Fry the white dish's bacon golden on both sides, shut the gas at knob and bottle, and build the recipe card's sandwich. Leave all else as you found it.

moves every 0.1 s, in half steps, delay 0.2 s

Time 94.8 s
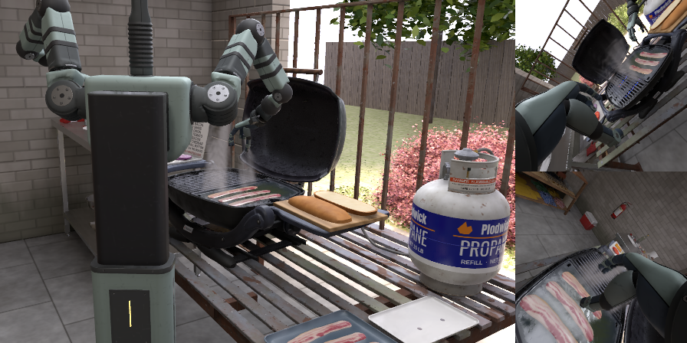C514 R480584682478597508419477555053t513508604i520573605m505573605r492534555e496486646 L355551685521597510416524452035t513494596i513429594m506464562r491467556e347471626

R432526455510472521500t500501500i501500500m500499500e541538513 L533594490503536493500t500497498i500502499e462558561
R432526455510472521500t501513499i500496500m500495499r500500499e532546521 L531594491503536495500t500491500i501510498m500500498r500499498e463564557
R430528457512470522500t500501500i500499500m500498500r500500501e521554529 L533594490503536495500t500499499i499500500m499500500r500499500e469570558
R430528457512470520500t500508499i500495499m500495499r500500499e530558521 L533592492503536493500
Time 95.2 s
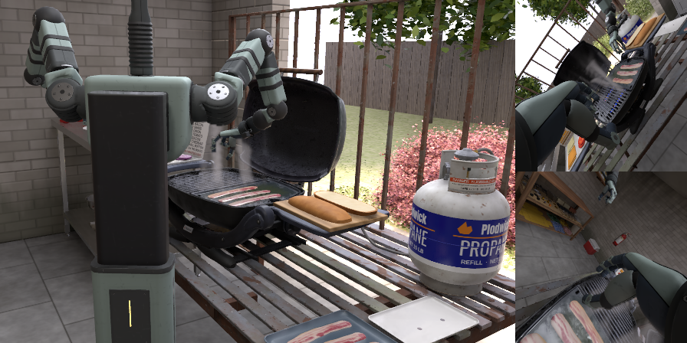C514 R466589674464593509415463537046t513511604i520570605m505569605r492534555e503494650 L361570683528596506408528474029t513490592i513432592m506464562r491466556e338483638

R432526459510472521500t500495500i500500499m500501500r500500501 L533592492503536493500i499495500m500500501r500500501
R436524460510474521500t500496500i500501500 L531586493503534495500
R448520466509478517500i500502501 L525570492501526496500
R461514476506484511500 L519550493501518496500
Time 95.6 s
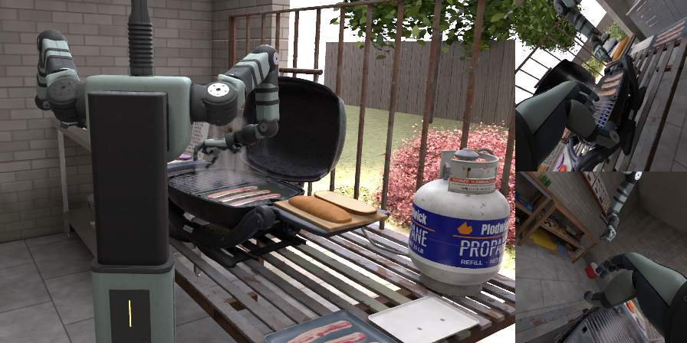C514 R449595665446584507417446513042t513512604i520568605m505567605r492534556e507507655 L369592681533594498406533502030t513490591i513430592m505464562r491466556e336500652

R479506485503492506500 L509524494502510498500
L503506495
L501498496
hold
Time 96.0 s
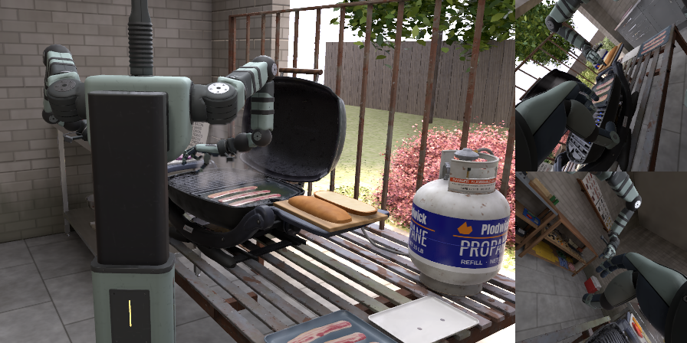C514 R445597663443582506418443508044t513511604i520568606m505567605r492534556e505512658 L371597681535594497407535509030t513490591i513430592m505464562r491466556e337507656

R502500498
hold
B501500497
B506502490
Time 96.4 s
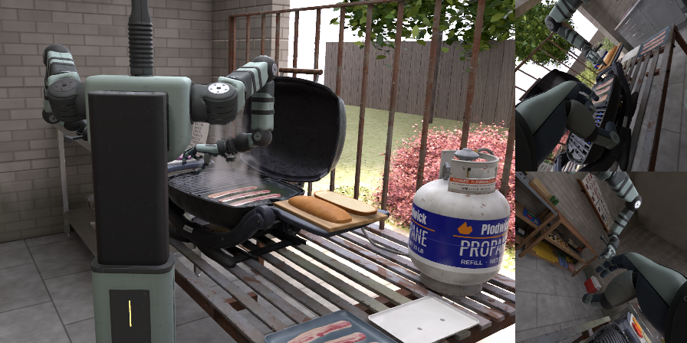C514 R445597662443582506418443508044t513511604i520568606m505567605r492534556e505512658 L371597681534594497407535508030t513490591i513430592m505464562r491466556e337507656

B512505478
B518507466
B523509456
B529511447
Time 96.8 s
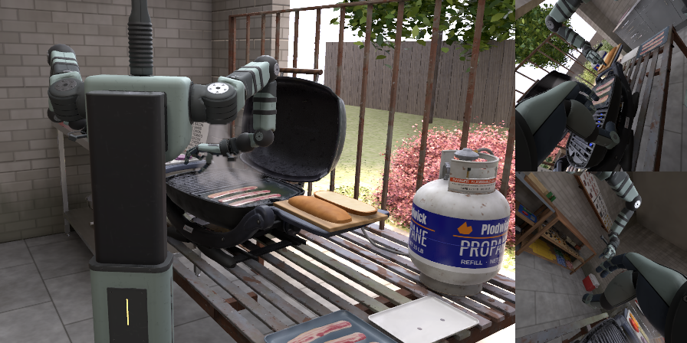C514 R450597666444582510419443514044t513511604i520568606m505567605r492534556e509512657 L377596690534594494407535516030t513490591i513430592m505464562r491466556e340507665

B533512438
B536512431
B539513427
B541514424
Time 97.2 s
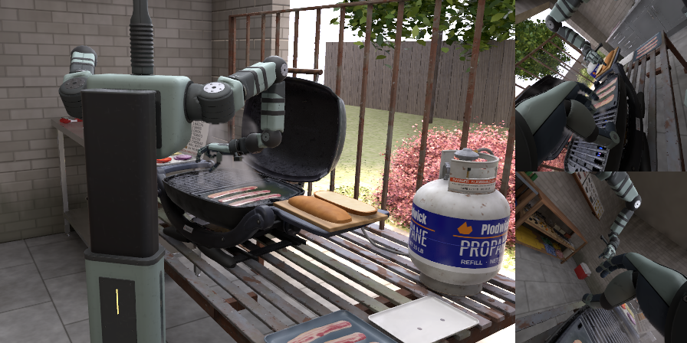C514 R461597674447582521423443530044t513511604i520568606m505567605r492534556e517512654 L395597712532594488412535533030t513490591i513430592m505464562r491466556e353507693

B541514423
B541513423
B540513426
B537513429
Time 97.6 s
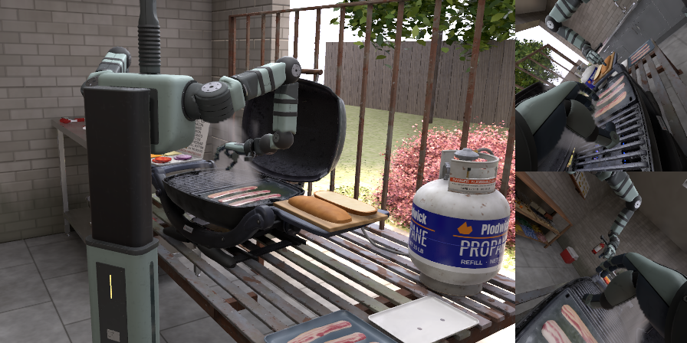C514 R475597680452582531431443545044t513511604i520568606m505567605r492534556e527512648 L418597730529594481421535550030t513490591i513430592m505464562r491466556e376507723

B534512435
B530511443
B525509452
B520507462
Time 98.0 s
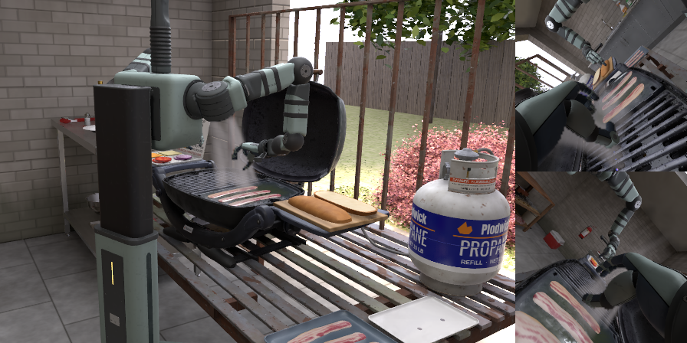C514 R490597682459582540441443557044t513511604i520568606m505567605r492534556e534512641 L444597743525594476432535565030t513490591i513430592m505464562r491466556e402506745

B514505473
B508503485
hold
R497498496
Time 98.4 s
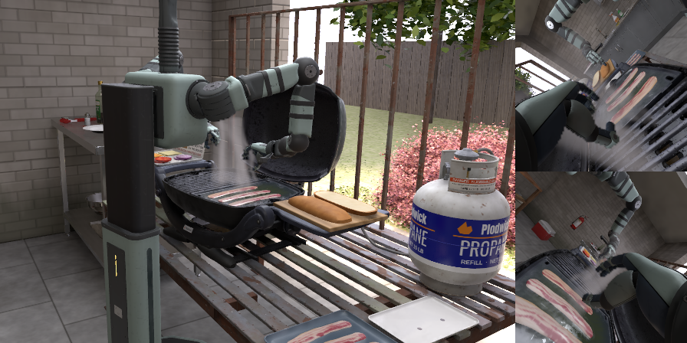C514 R497597682463582543447443562044t513511604i520568606m505567605r492534556e537512637 L456597747522594474438534571030t513490591i513430592m505464562r491466556e414506752

hold
hold
hold
hold
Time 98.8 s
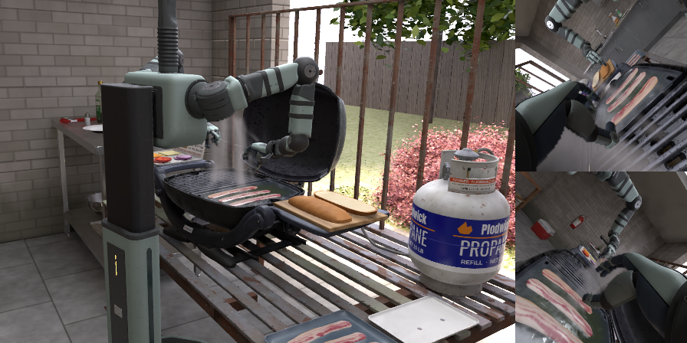C514 R497597682463582544447443562044t513511604i520568606m505567605r492534556e537512637 L456596747523594474438535571030t513490591i513430592m505464562r491466556e414506752

hold
hold
hold
hold
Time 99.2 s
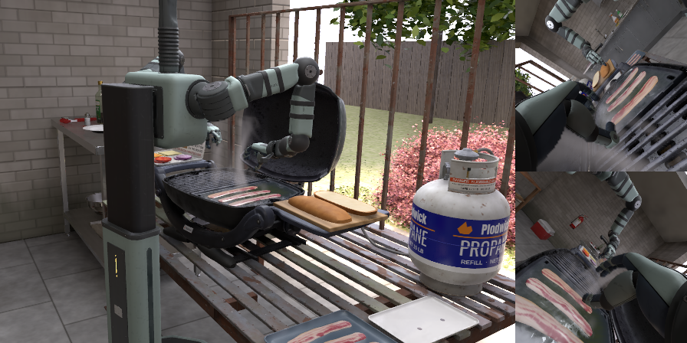C514 R497597682463582544447443562044t513511604i520568606m505567605r492534556e537512637 L456597747523594474438535571030t513490591i513430592m505464562r491466556e414507752

hold
hold
hold
hold
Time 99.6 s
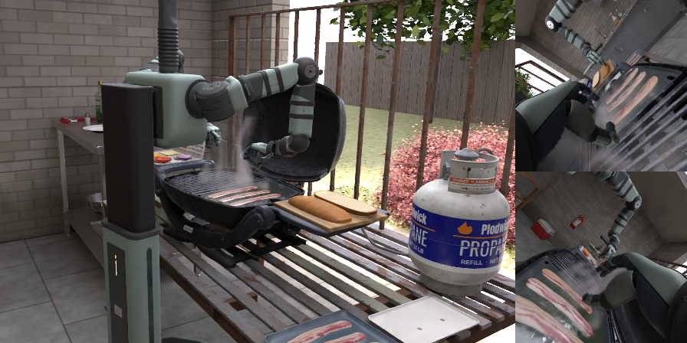C514 R497597682463582544447443562044t513511604i520568606m505567605r492534556e537512637 L456597747523594474438535571030t513490591i513430592m505464562r491466556e414507752

hold
hold
hold
hold
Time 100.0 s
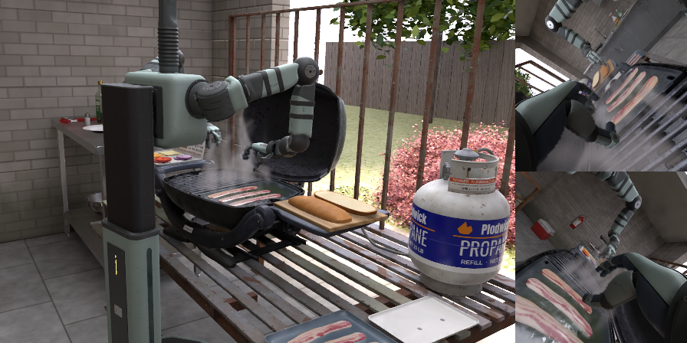C514 R497597682463582544447443562044t513511604i520568606m505567605r492534556e537512637 L456597747523594474438535571030t513490591i513430592m505464562r491466556e414507752

hold
hold
hold
hold
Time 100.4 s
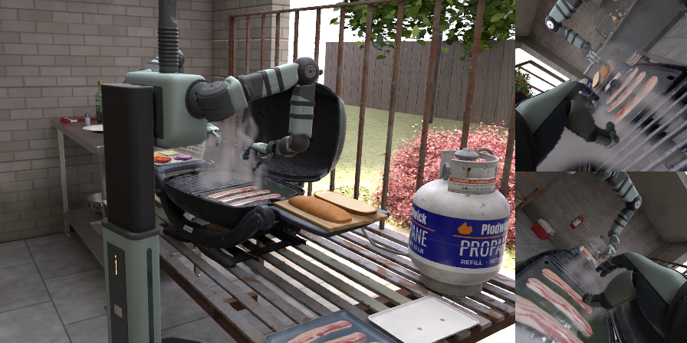C514 R497597682463582544447443562044t513511604i520568606m505567605r492534556e537512637 L456597747523594474438535571030t513490591i513430592m505464562r491466556e414507752

hold
hold
hold
hold
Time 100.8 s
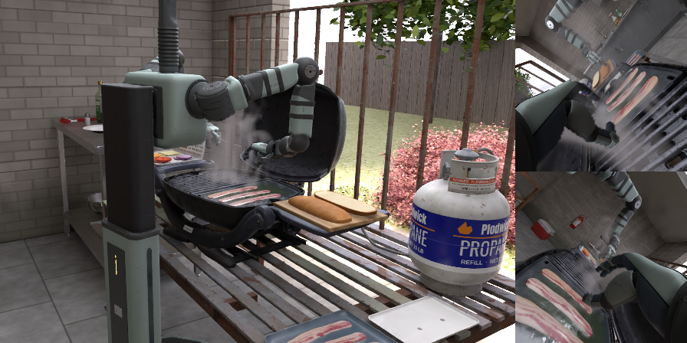C514 R497597682463582544447443562044t513511604i520568606m505567605r492534556e537512637 L456597747523594474438535571030t513490591i513430592m505464562r491466556e414507752

hold
hold
hold
hold
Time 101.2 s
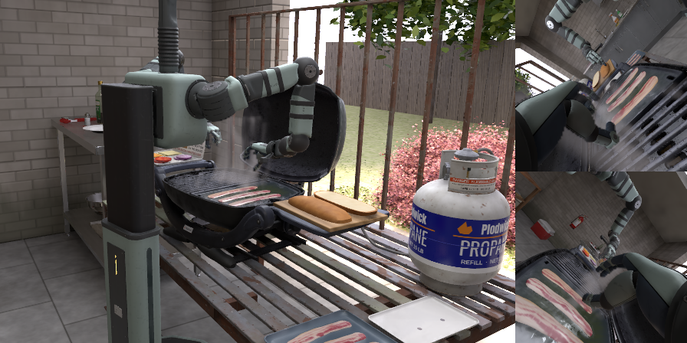C514 R497597682463582544447443562044t513511604i520568606m505567605r492534556e537512637 L456597747523594474438535571030t513490591i513430592m505464562r491466556e414507752

hold
hold
hold
hold
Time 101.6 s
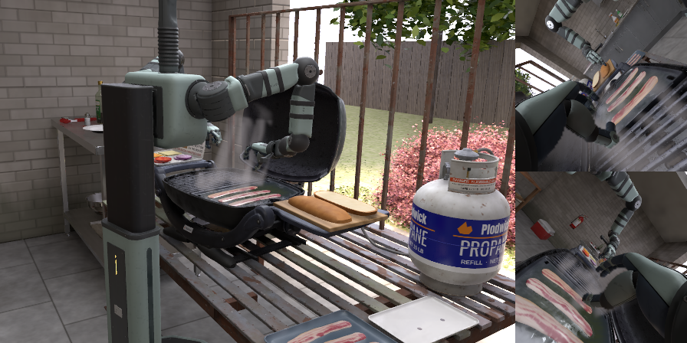C514 R497597682463582544447443562044t513511604i520568606m505567605r492534556e537512637 L456597747523594474438535571030t513490591i513430592m505464562r491466556e414507752

hold
hold
hold
hold
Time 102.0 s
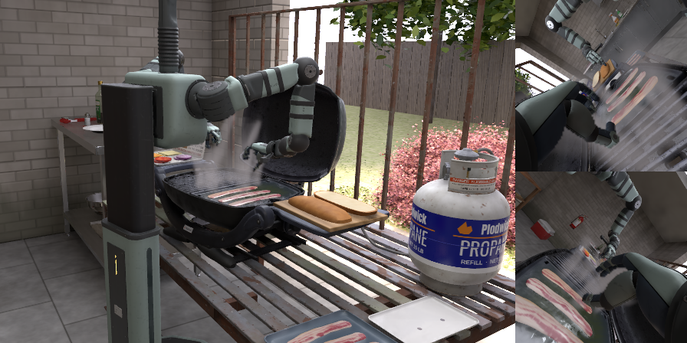C514 R497597682463582544447443562044t513511604i520568606m505567605r492534556e537512637 L456597747523594474438535571030t513490591i513430592m505464562r491466556e414507752

hold
hold
hold
hold
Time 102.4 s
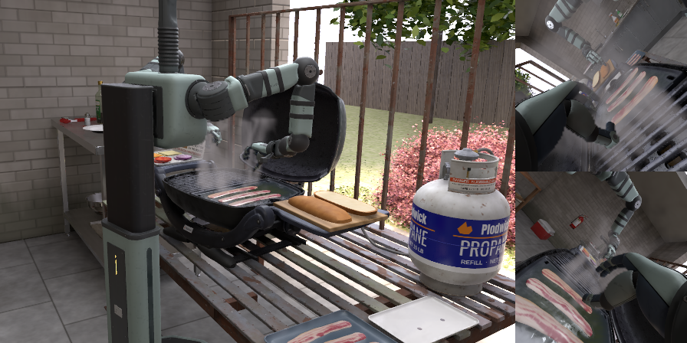C514 R497597682463582544447443562044t513511604i520568606m505567605r492534556e537512637 L456597747523594474438535571030t513490591i513430592m505464562r491466556e414507752

hold
hold
hold
hold
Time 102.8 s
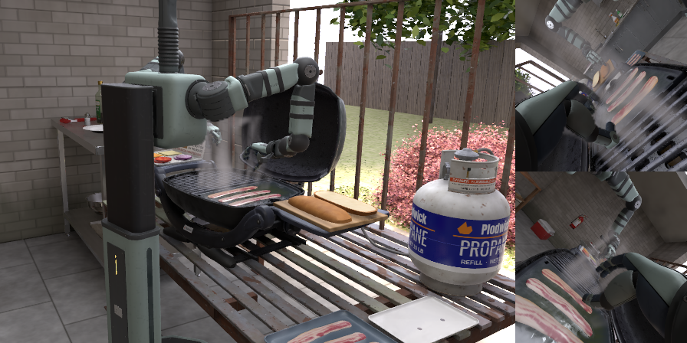C514 R497597682463582544447443562044t513511604i520568606m505567605r492534556e537512637 L456597747523594474438535571030t513490591i513430592m505464562r491466556e414507752

hold
hold
hold
hold
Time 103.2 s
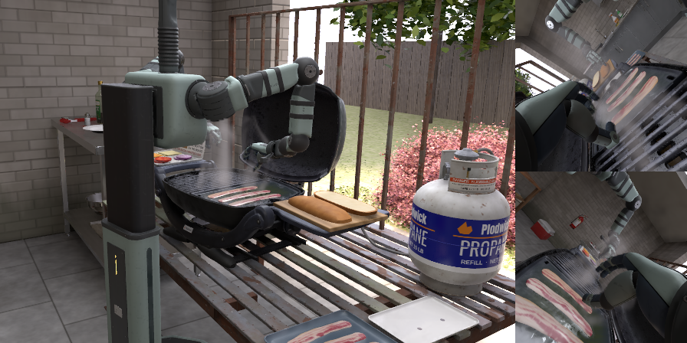C514 R497597682463582544447443562044t513511604i520568606m505567605r492534556e537512637 L456597747523594474438535571030t513490591i513430592m505464562r491466556e414507752

hold
hold
hold
hold
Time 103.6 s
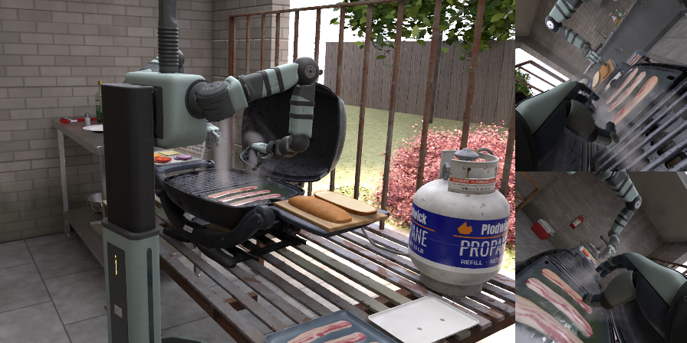C514 R497597682463582544447443562044t513511604i520568606m505567605r492534556e537512637 L456597747523594474438535571030t513490591i513430592m505464562r491466556e414507752

hold
hold
hold
hold
